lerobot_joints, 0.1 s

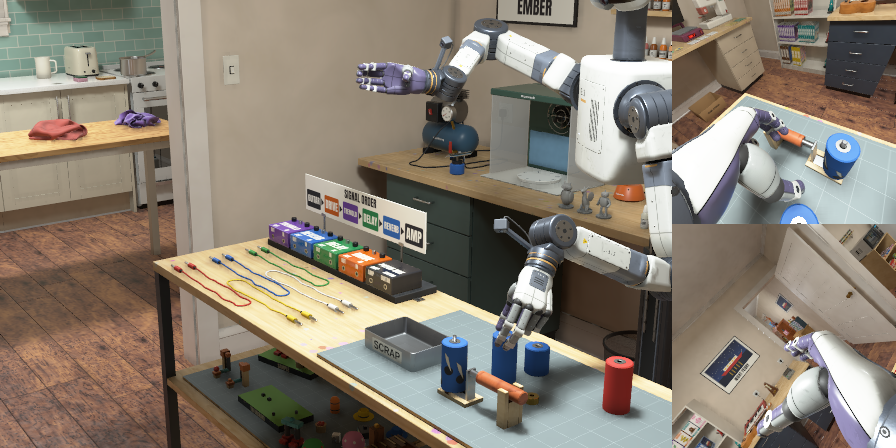R joints 122 55 -126 124 -19 -45 -151, 600 -117 567, 50 87 7, 85 -50 14, 96, tips 15 -12 123, 21 106 124, 4 106 125, -13 107 122, -28 104 102. L joints -8 16 21 120 -7 -80 74, 451 472 143, 44 -7 -90, -18 -98 -1, 66, tips 15 -6 124, 24 -88 125, 6 -87 125, -10 -40 66, -22 -39 60. Torso joints 809. Base. Camera 884 2024 827, -7 -96 -28, -100 8 -1
{"right_j1.pos": 122.5, "right_j2.pos": 55.0, "right_j3.pos": -125.6, "right_j4.pos": 123.7, "right_j5.pos": -19.1, "right_j6.pos": -45.1, "right_j7.pos": -150.8, "right_grip.pos": 100, "right_thumb_x.pos": 14.9, "right_thumb_y.pos": -12.0, "right_thumb_z.pos": 123.1, "right_index_x.pos": 21.1, "right_index_y.pos": 105.6, "right_index_z.pos": 124.2, "right_middle_x.pos": 3.9, "right_middle_y.pos": 106.3, "right_middle_z.pos": 125.3, "right_ring_x.pos": -12.6, "right_ring_y.pos": 106.7, "right_ring_z.pos": 121.6, "right_little_x.pos": -28.1, "right_little_y.pos": 104.4, "right_little_z.pos": 102.2, "left_j1.pos": -7.8, "left_j2.pos": 16.2, "left_j3.pos": 20.7, "left_j4.pos": 119.5, "left_j5.pos": -7.1, "left_j6.pos": -80.1, "left_j7.pos": 74.2, "left_grip.pos": 69, "left_thumb_x.pos": 14.7, "left_thumb_y.pos": -6.0, "left_thumb_z.pos": 124.0, "left_index_x.pos": 23.6, "left_index_y.pos": -87.7, "left_index_z.pos": 125.2, "left_middle_x.pos": 5.8, "left_middle_y.pos": -86.8, "left_middle_z.pos": 125.2, "left_ring_x.pos": -9.7, "left_ring_y.pos": -40.4, "left_ring_z.pos": 65.9, "left_little_x.pos": -21.5, "left_little_y.pos": -38.8, "left_little_z.pos": 59.5, "t1.pos": 808.5, "forward.pos": 0.0, "left.pos": 0.0, "turn_left.pos": 0.0}

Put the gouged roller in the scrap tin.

{"right_j1.pos": 122.5, "right_j2.pos": 55.0, "right_j3.pos": -125.6, "right_j4.pos": 123.7, "right_j5.pos": -19.1, "right_j6.pos": -45.1, "right_j7.pos": -150.8, "right_grip.pos": 100, "right_thumb_x.pos": 14.9, "right_thumb_y.pos": -12.0, "right_thumb_z.pos": 123.1, "right_index_x.pos": 21.1, "right_index_y.pos": 105.6, "right_index_z.pos": 124.2, "right_middle_x.pos": 3.9, "right_middle_y.pos": 106.3, "right_middle_z.pos": 125.3, "right_ring_x.pos": -12.6, "right_ring_y.pos": 106.7, "right_ring_z.pos": 121.6, "right_little_x.pos": -28.1, "right_little_y.pos": 104.3, "right_little_z.pos": 102.2, "left_j1.pos": -8.7, "left_j2.pos": 12.5, "left_j3.pos": 20.5, "left_j4.pos": 118.4, "left_j5.pos": -9.5, "left_j6.pos": -69.7, "left_j7.pos": 80.9, "left_grip.pos": 69, "left_thumb_x.pos": 14.8, "left_thumb_y.pos": -5.9, "left_thumb_z.pos": 123.9, "left_index_x.pos": 23.6, "left_index_y.pos": -88.4, "left_index_z.pos": 125.2, "left_middle_x.pos": 5.8, "left_middle_y.pos": -86.8, "left_middle_z.pos": 125.0, "left_ring_x.pos": -9.7, "left_ring_y.pos": -40.4, "left_ring_z.pos": 65.8, "left_little_x.pos": -21.0, "left_little_y.pos": -38.7, "left_little_z.pos": 59.5, "t1.pos": 808.3, "forward.pos": 0.0, "left.pos": 0.0, "turn_left.pos": 0.0}
